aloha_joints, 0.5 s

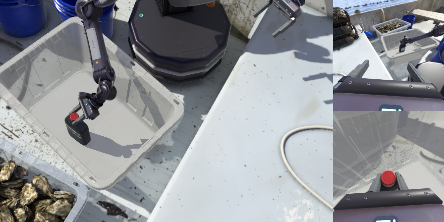R joints -14 50 -12 85 13 -71 -85, 386 -614 222, 10 -76 -64, -99 -13 0, 39. L joints 77 88 -46 129 -50 40 -101, 409 151 704, 26 -82 -51, -96 -21 -16, 110. Torso joints 209. Camera 1190 -571 1857, -40 20 -89, 28 96 9
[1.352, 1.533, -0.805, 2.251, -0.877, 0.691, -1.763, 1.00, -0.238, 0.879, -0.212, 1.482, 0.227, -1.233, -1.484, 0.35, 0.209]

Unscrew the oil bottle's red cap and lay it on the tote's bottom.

[1.352, 1.534, -0.805, 2.251, -0.876, 0.691, -1.763, 1.00, -0.190, 0.846, -0.122, 1.412, 0.128, -1.196, -1.525, 0.26, 0.209]
